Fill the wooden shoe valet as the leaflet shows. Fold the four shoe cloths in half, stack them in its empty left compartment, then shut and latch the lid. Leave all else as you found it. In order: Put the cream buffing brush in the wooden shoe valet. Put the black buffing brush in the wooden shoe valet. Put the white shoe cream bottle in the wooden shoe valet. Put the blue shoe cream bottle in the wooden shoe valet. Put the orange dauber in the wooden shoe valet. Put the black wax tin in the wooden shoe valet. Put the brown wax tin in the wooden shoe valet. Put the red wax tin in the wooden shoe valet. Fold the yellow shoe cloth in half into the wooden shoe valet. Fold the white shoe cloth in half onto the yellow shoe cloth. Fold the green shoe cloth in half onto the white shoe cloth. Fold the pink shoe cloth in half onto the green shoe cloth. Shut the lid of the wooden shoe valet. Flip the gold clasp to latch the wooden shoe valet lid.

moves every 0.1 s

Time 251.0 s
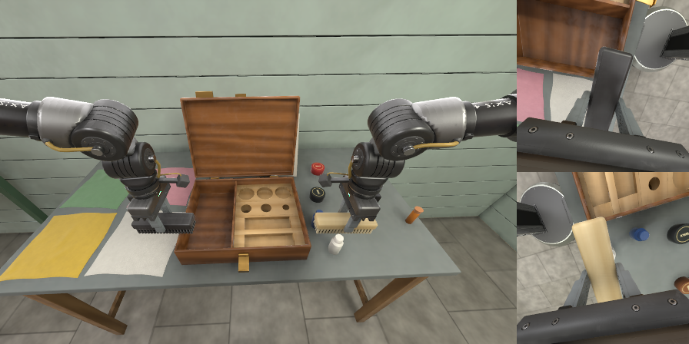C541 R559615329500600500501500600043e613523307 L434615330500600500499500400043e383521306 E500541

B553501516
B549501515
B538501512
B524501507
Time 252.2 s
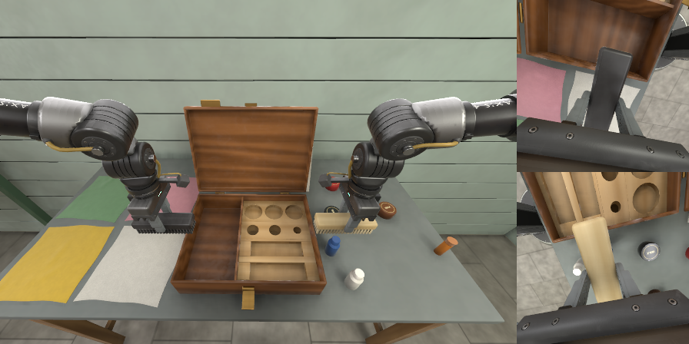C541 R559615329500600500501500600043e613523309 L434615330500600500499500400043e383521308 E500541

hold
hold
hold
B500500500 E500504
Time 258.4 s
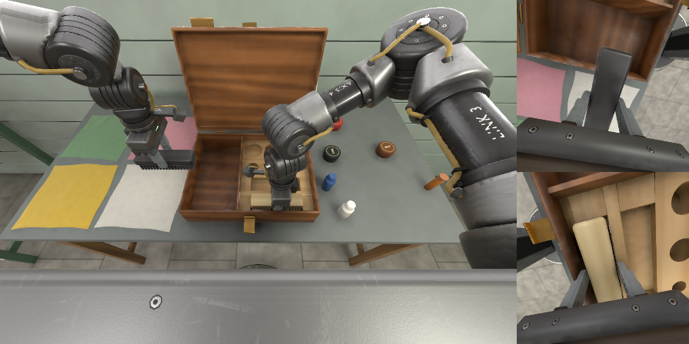C557 R514640314500600500501500600051e563540333 L435610334500600500499500400043e383516312 E500557

R501485500 L522503499
R501481500 L527504499
R501477500 L530504499
R503474500 L530504499
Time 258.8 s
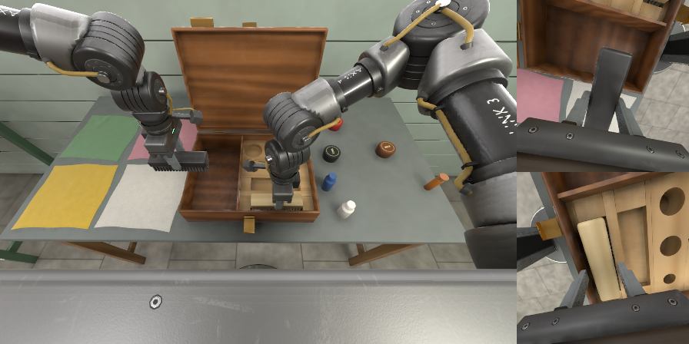C557 R514634314500600500501500600051e564534332 L443612333500600500499500400043e392517318 E500557

R509471500 L530504498
R517473499500500500503 L529504498e528499512
R527481498 L530503499
R534490498e534488494 L531503499
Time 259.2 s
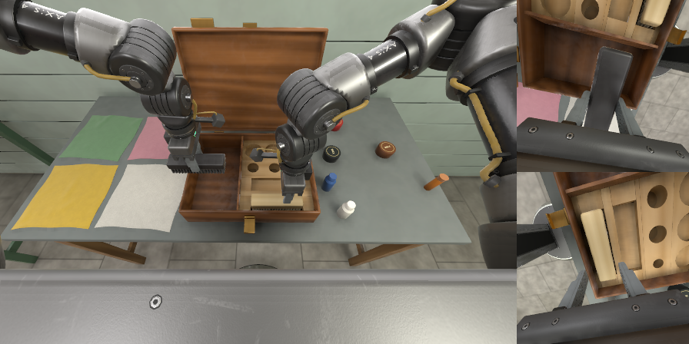C557 R521622314500600500501500600054e573526330 L457614333500600500499500400043e404517323 E500557

R538497497 L531504499
R538500497 L531504499
R538501497 L534504499
R538500498500500500503 L539504499
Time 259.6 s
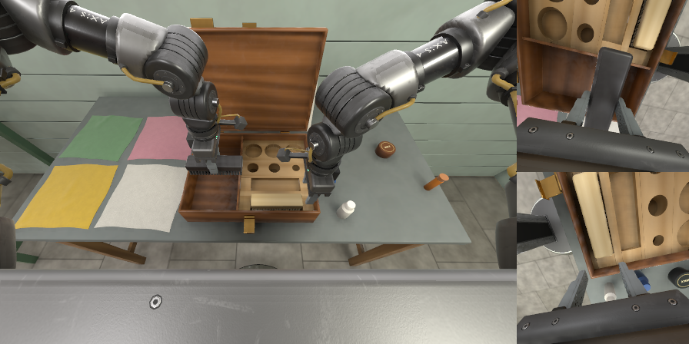C557 R536622313500600500501500600054e588525327 L470615332500600500499500400043e416519327 E500557

R539500498 L542504499
R539500498 L542504498e542503505
R538500497 L542504499
R537500497500500499504e538500481 L541504499
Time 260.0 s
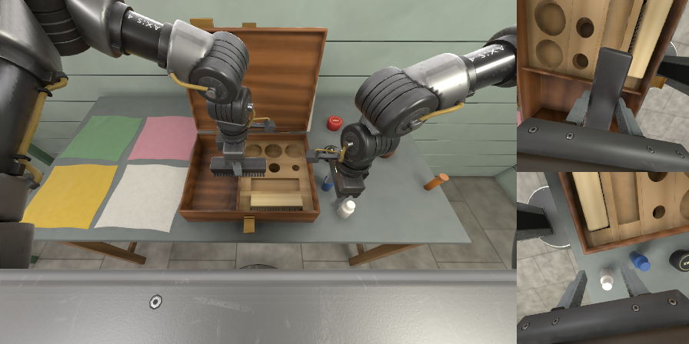C557 R551622312500600500501500600057e605526320 L487617332500600500499500400043e432520330 E500557

R537500497e538500478 L542504499
R536501498e537503477 L542505499
R532507498e535509479 L541505499
R527513498500500500500e527513483 L540507499
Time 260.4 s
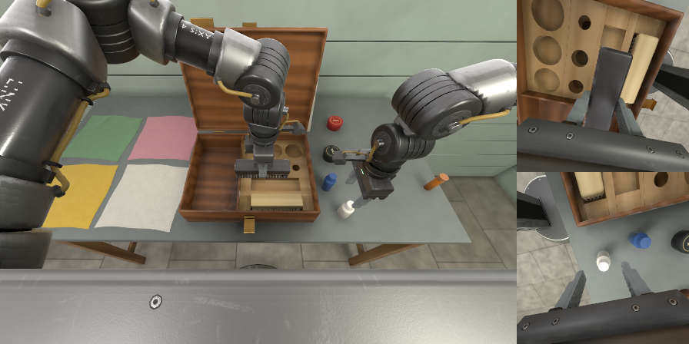C557 R566623311500600500501500600061e621528311 L505619332500600500499500400043e449523329 E500557

R517520498 L530512499
R508522500 L518517500
R501519500 L507517501
R499514500 L501513501
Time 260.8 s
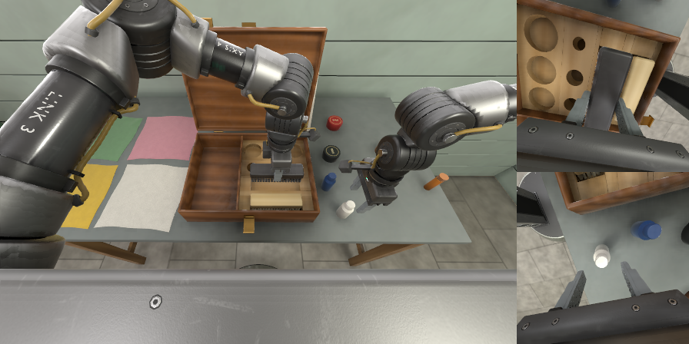C557 R571630311500600500501500600061e625535310 L513624331500600500499500400043e458529328 E500557

R499507500 L499507499
hold
R500500499
hold
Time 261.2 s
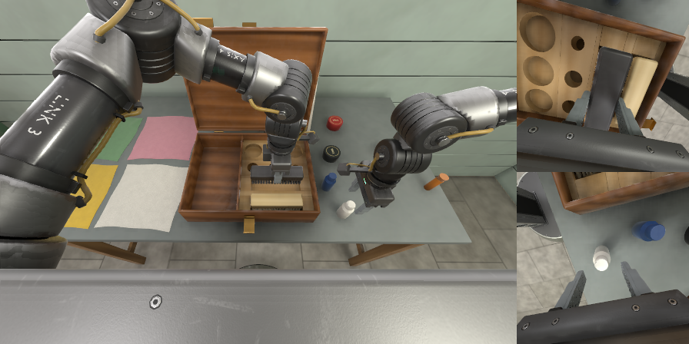C557 R571633311500600500501500600061e625536310 L514627331500600500499500400043e458530329 E500557

hold
R499502500500500500497 L499502501
R499504499 L500506501
R499507499 L500511500
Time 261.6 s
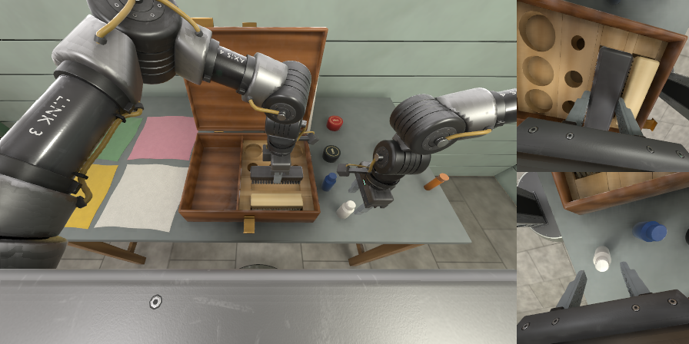C557 R571634310500600500501500600058e625537310 L514628332500600500499500400043e459531329 E500557

R498509499500500500492 L500514500
R498510499 L500515501
R498510499 L500513501
R499509499 L500512500
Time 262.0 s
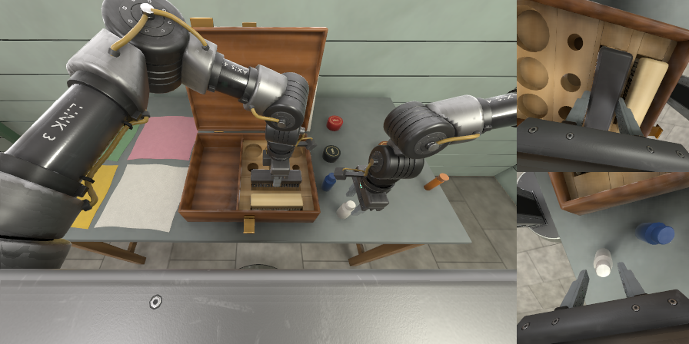C557 R570638310500600500501500600050e624541311 L514634332500600500499500400043e460535329 E500557

R499508499 L500510500
R500507499 L500510500
R500507500 L500510500
R500506500 L499509500
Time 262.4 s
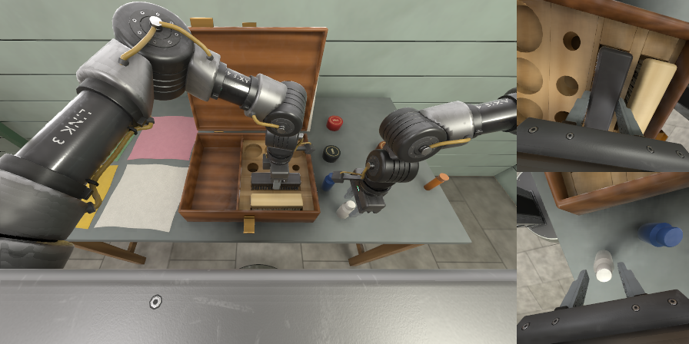C557 R570640310500600500501500600050e623543312 L514638332500600500499500400043e460539330 E500557

R500504500 L499506500e503500499
Le503499499
L500500499
hold
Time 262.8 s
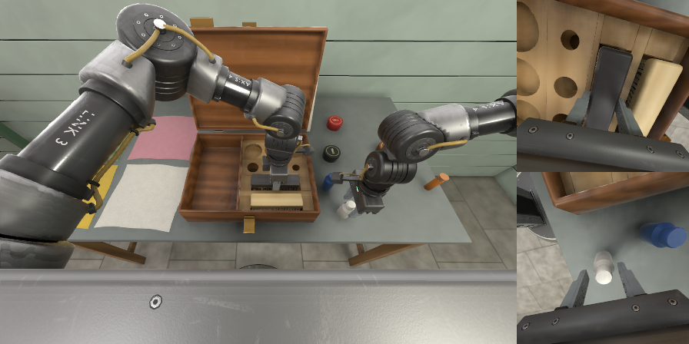C557 R570642310500600500501500600050e623544312 L513640332500600500499500400043e461539329 E500557

hold
hold
R500500500500500500460 L500500500500500500514
R500500500500500500460 L500500500500500500509
R500500499500500500460
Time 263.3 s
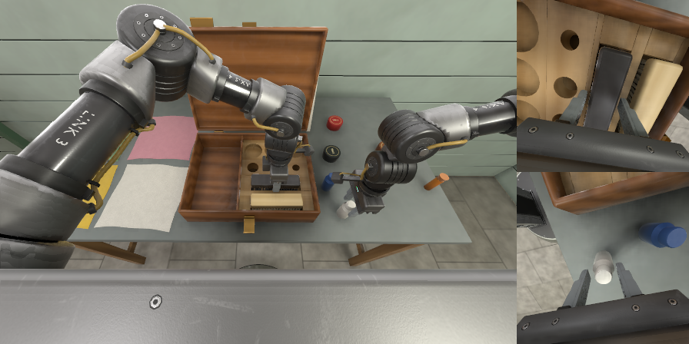C557 R570642310500600500501500600045e623544312 L514640332500600500499500400054e461539329 E500557

R500500499500500500460
R500500500500500500469
hold
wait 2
R499495500 L500495500
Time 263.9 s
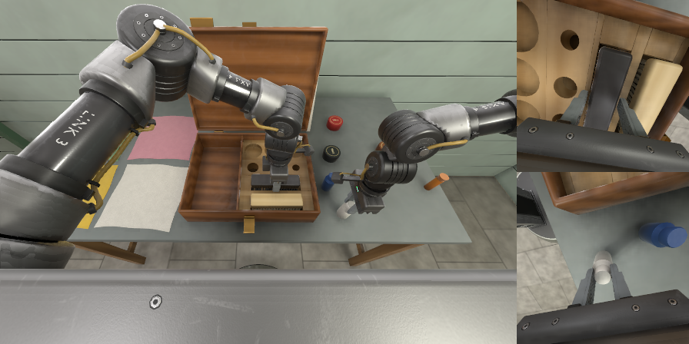C557 R570642310500600500501500600026e623544312 L514640332500600500499500400052e461539329 E500557

R500489500 L500490500
R500482500 L500484500
R499477500e500478498 L500480499
R497474502 L499475499
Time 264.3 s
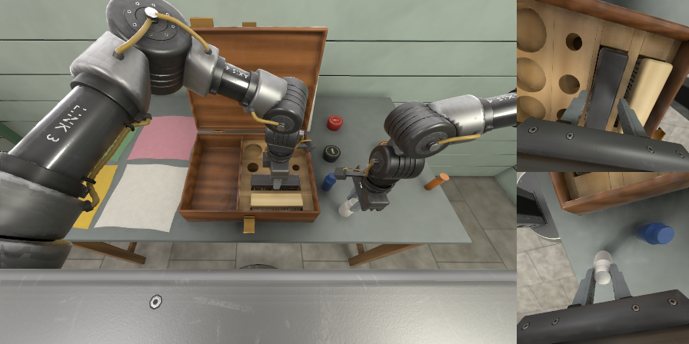C557 R570635310500600500501500600026e624539311 L514635332500600500499500400052e460535329 E500557

R494474505 L497472499
R492475508 L492468500
R490476511 L486468500
R489477513 L476475500
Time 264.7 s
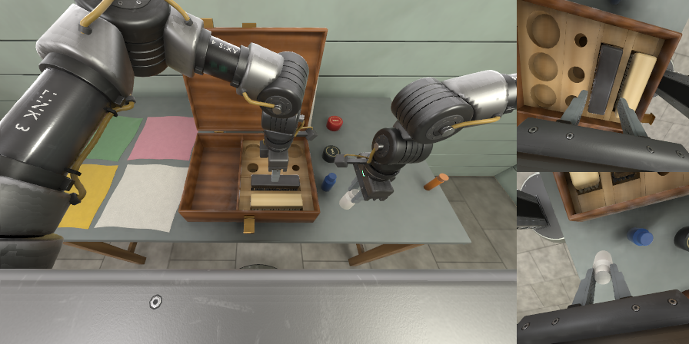C557 R567625313500600500501500600026e621530311 L511622332500600500499500400052e455526329 E500557

R487477513 L468483499
R485478513 L462490500e466487501
R481481514 L461495500500500501503e465490501
R474486516 L461496500e464495501
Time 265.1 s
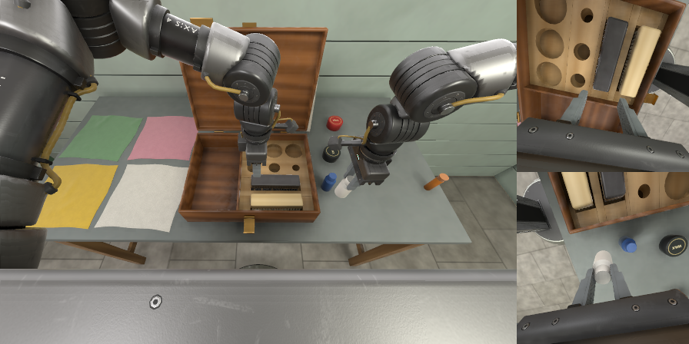C557 R561617318500600500501500600026e616523313 L496617332500600501499501400052e441521329 E500557

R465489518 L461496500e462496500
R459494519 L460496500e461495498
R457498519 L460497500e462494496
R458500518 L460497500e463494494
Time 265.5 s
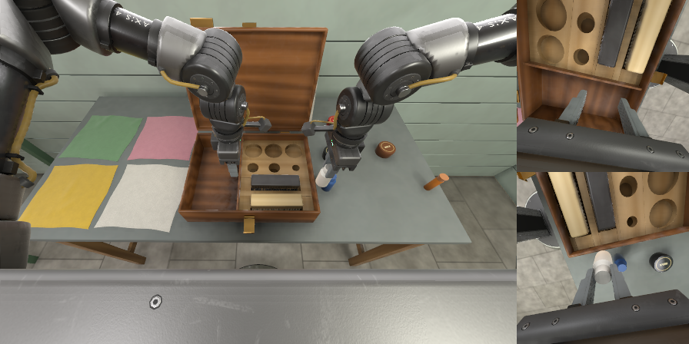C557 R546614326500600500501500600026e601520321 L481616332500600501499501400055e426519329 E500557

R459500518 L461496500
R458499518e458498513 L462496499
R457499518e457499511 L461496499
R457500518e459500509 L461496500
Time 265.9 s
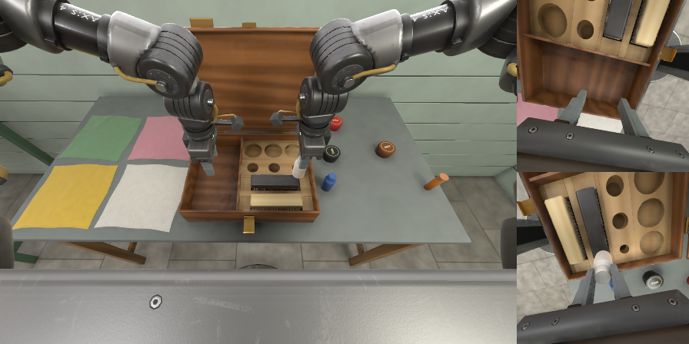C557 R528614334500600500501500600026e583520326 L464614332500600501499501400055e410517325 E500557

R458500517 L461496500500500500503
R458499518 L461496500
R458499518 L461496499
R458500518 L462496499
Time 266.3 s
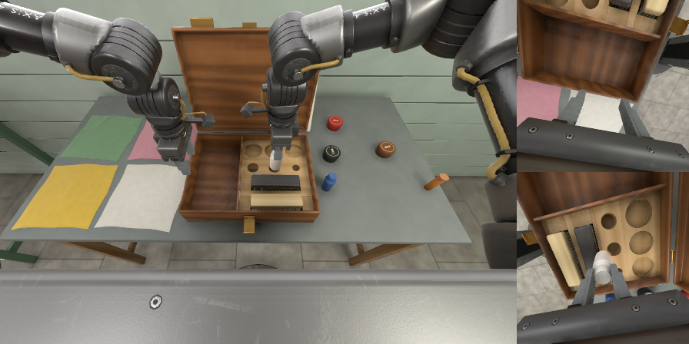C557 R513614340500600500501500600026e566521329 L450613332500600501499501400058e394517319 E500557

R459501517 L461496500
R464506515 L460496500e468499479
R472511512 L461496500e469498478
R484517507 L462496499e470500477
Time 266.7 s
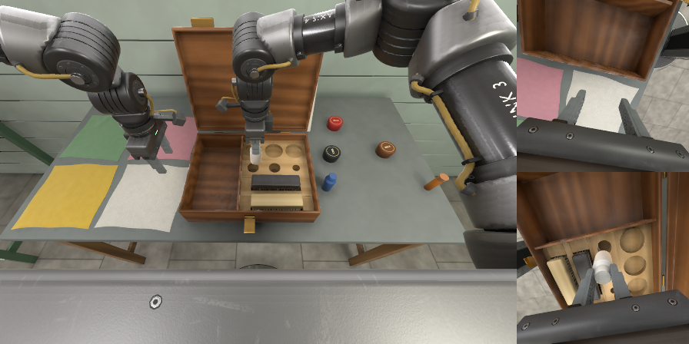C557 R497616348500600500501500600026e551525329 L432611332500600500499501400058e381517311 E500557

R493520503 L463496500e472502477
R499518501 L470497500
R501513500 L478497500
R501506500 L488498500
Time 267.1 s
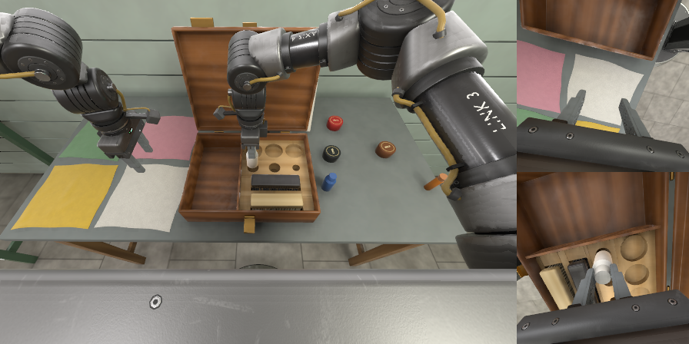C557 R494623349500600500501500600026e548530330 L420610332500600501499501400058e371518303 E500557

hold
hold
hold
hold
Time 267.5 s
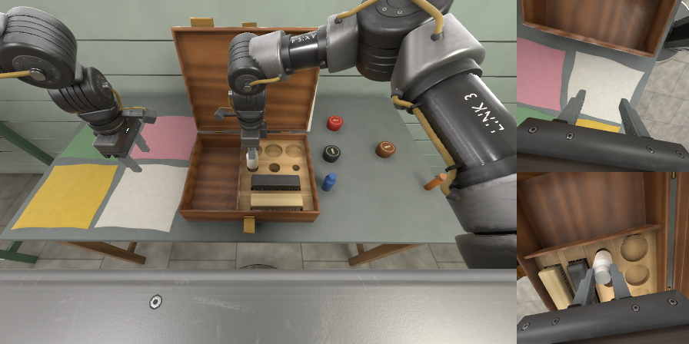C557 R494624349500600500501500600026e548530330 L418610332500600501499501400058e370518302 E500557

R500502500
R500505500
R501509500
R501512500
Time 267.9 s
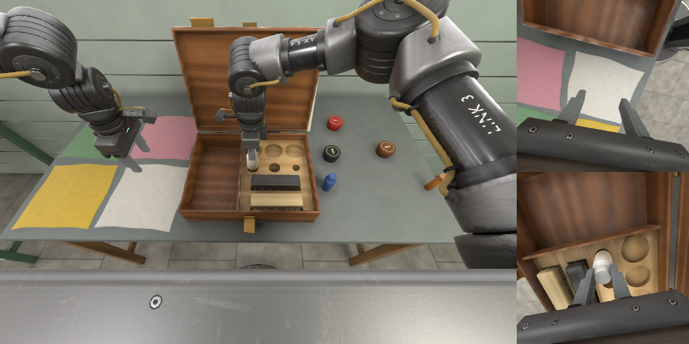C557 R494625349500600500501500600026e548532330 L418610332500600501499501400058e370518302 E500557

R501513500
R500512499e499506501
R500512499e497504500
R500513500e499507501 L500500499
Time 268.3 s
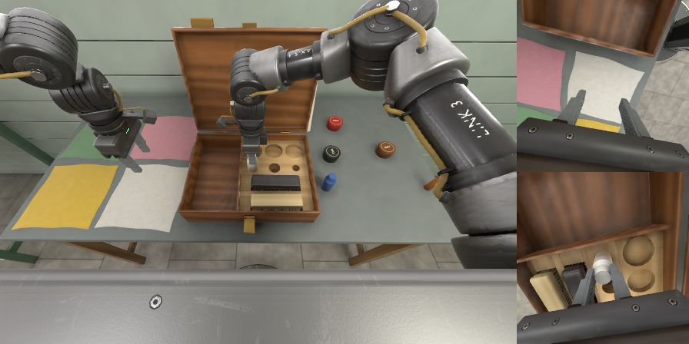C557 R495631348500600500501500600026e547535331 L418610332500600501499501400058e370518302 E500557

R500513500e499509501
R501512500
R501510500
R500506500
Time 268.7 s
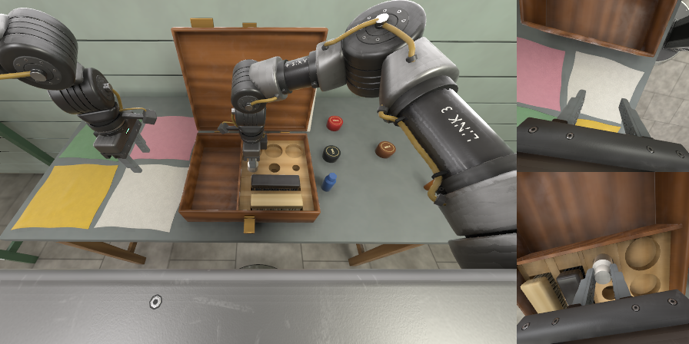C557 R495636348500600500501500600026e546539331 L418610332500600501499501400058e370518302 E500557

R500503500
hold
hold
hold
R500500499500500500518
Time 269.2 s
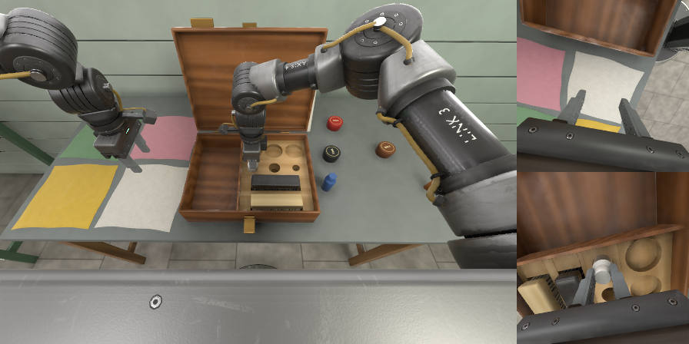C557 R495637349500600500501500600026e546539331 L418610332500600501499501400058e370518302 E500557

hold
hold
hold
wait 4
R500494500
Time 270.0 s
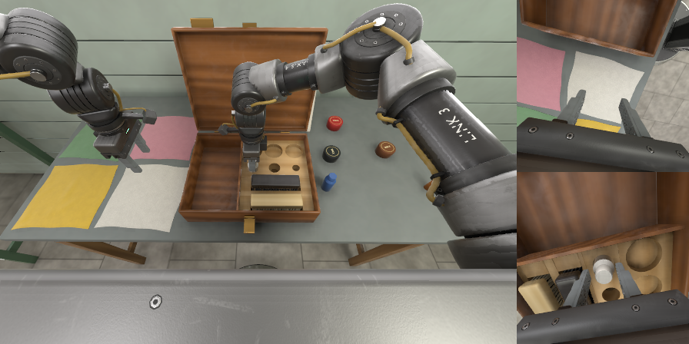C557 R495637348500600500501500600044e546539331 L418610332500600501499501400058e370518302 E500557

R500486500
R501475500
R506468500
R521471497
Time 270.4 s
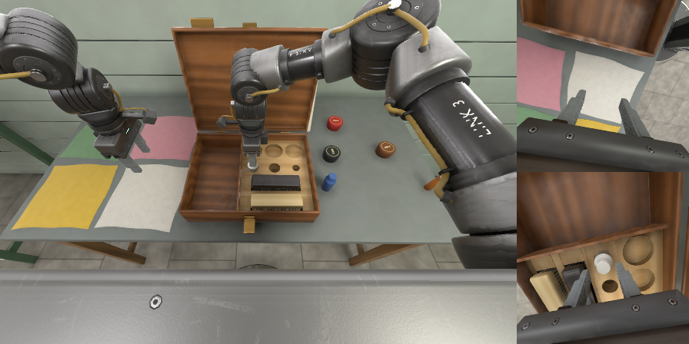C557 R496628348500600500501500600044e549533331 L418610332500600501499501400058e370518302 E500557

R537479493500500500503
R549490491e549487501
R553497490500500500504e550491499
R554501489e551495497
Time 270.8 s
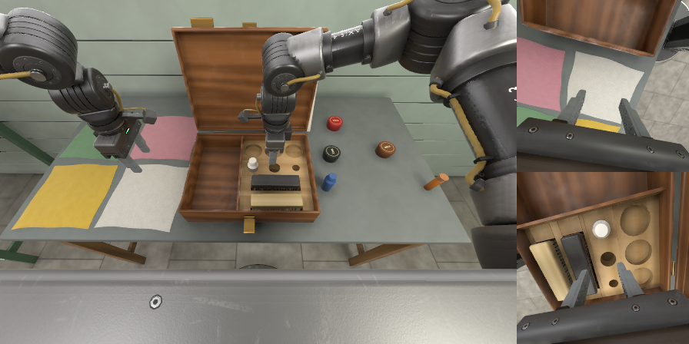C557 R513623345500600501501499600048e567527331 L418610332500600501499501400058e370518302 E500557

R553501489e551496494
R552501489e549498492
R553501489e550498489
R554501490e550498486
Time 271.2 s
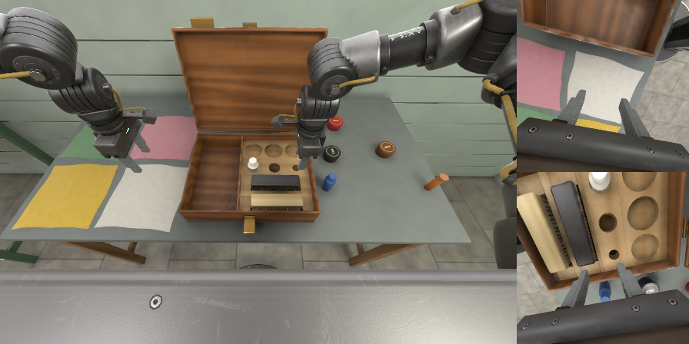C557 R532623341500600501501499600048e588526327 L418610332500600501499501400058e370518302 E500557

R555502489499500500504e549500483
R552504490e548502481
R548507490e543505481
R535515493e530509487
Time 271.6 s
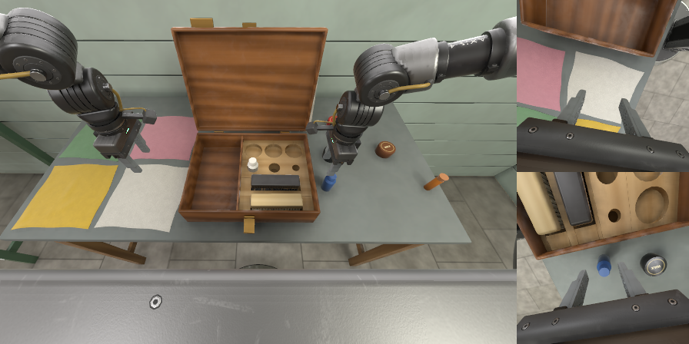C557 R556625336500600500501500600052e608527320 L418610332500600501499501400058e370518302 E500557

R519522496e513515496
R507526499
R502525500
R500522500
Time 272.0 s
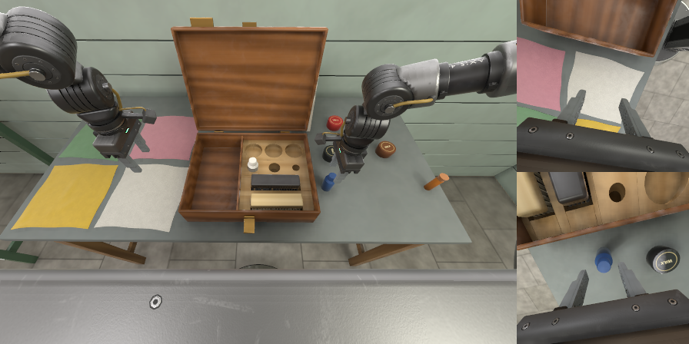C557 R561635335500600500501500600052e611534319 L418610332500600501499501400058e370518302 E500557

R500519500
R500515500
R500512500
R500506500
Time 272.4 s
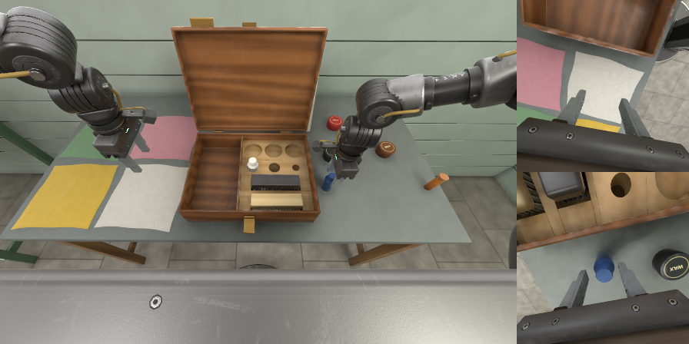C557 R561641335500600500501500600052e610539320 L418609332500600501499501400058e370518302 E500557

hold
hold
R500500500500500500460
R500500500500500500460
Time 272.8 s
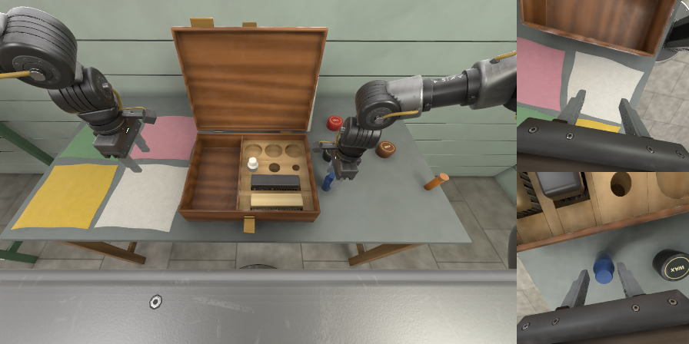C557 R561642335500600500501500600041e610539320 L418609332500600501499501400058e370518302 E500557

R500500500500500500460
R500500500500500500466
hold
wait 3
R500494499
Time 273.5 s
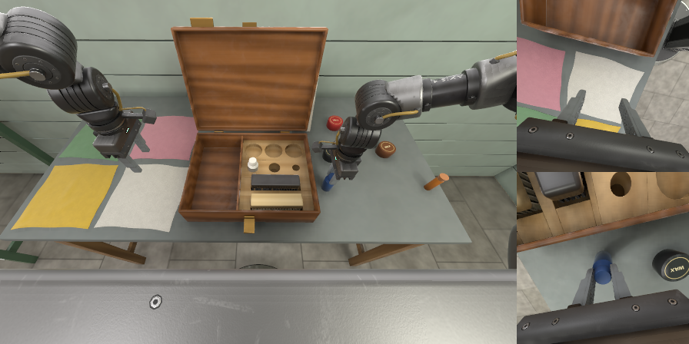C557 R561642335500600500501500600026e610539320 L418609332500600501499501400058e370518302 E500557

R500487499
R500478500
R500471500
R499466501e502474494
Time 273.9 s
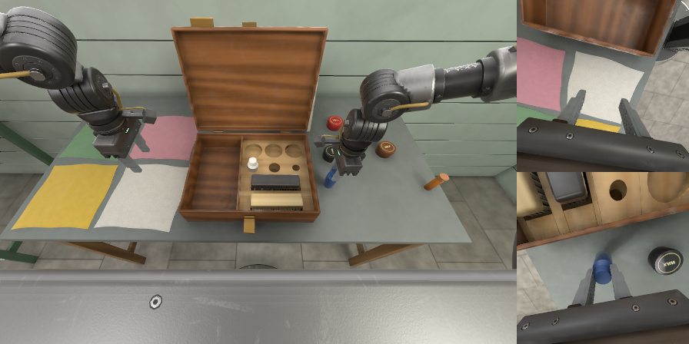C557 R561634335500600500501500600026e612534319 L418609332500600501499501400058e370518302 E500557

R498464502e500472494
R495461503e498471494
R490461505e493473496
R477470507e481479504
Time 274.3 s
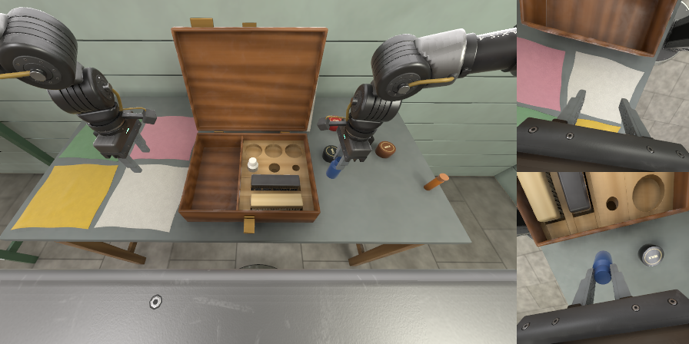C557 R559619337500600500501500600026e611523317 L418610332500600501499501400058e370518302 E500557

R464482509e467488513
R456492511e459493517
R453497512
R452500512
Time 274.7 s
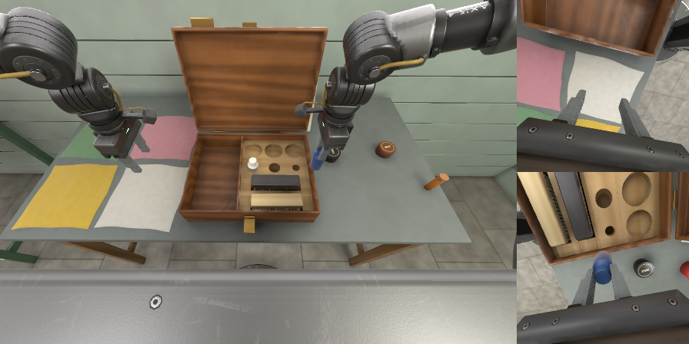C557 R543614341500600500501500600026e596519322 L418610332500600501499501400058e370518302 E500557

R452500511
R453500511
R454500511
R459505510
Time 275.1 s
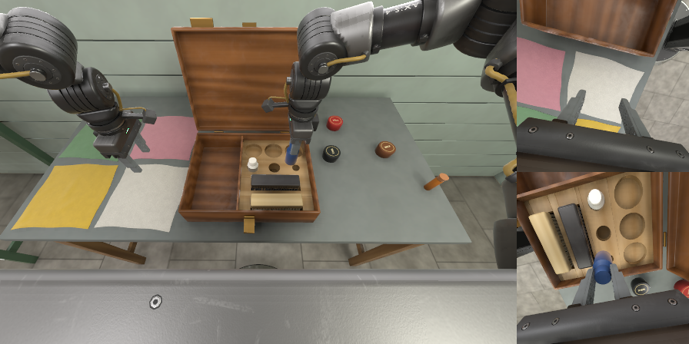C557 R524614346500600500501500600026e577521328 L418610332500600501499501400058e370518302 E500557

R465510508e465506505
R478517505
R491520502
R499519501
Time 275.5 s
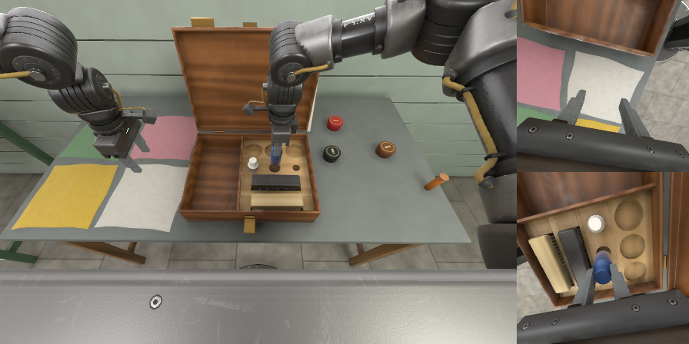C557 R514619348500600500501500600026e567525330 L418610332500600501499501400058e370518302 E500557

R501513500
R500507500
hold
hold
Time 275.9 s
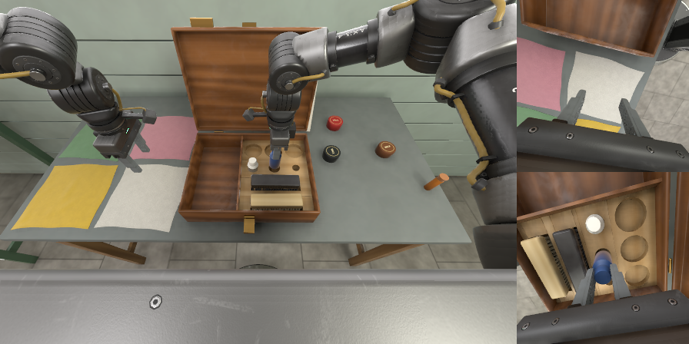C557 R513624348500600500501500600026e566528331 L418610332500600501499501400058e370518302 E500557

hold
hold
R501502499
R501505499
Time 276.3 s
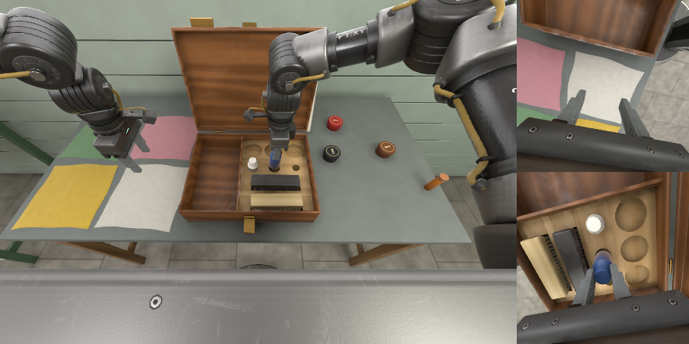C557 R514624348500600500501500600026e566528331 L418610332500600501499501400058e370518302 E500557

R501509500
R501511500
R501512500
R500512500
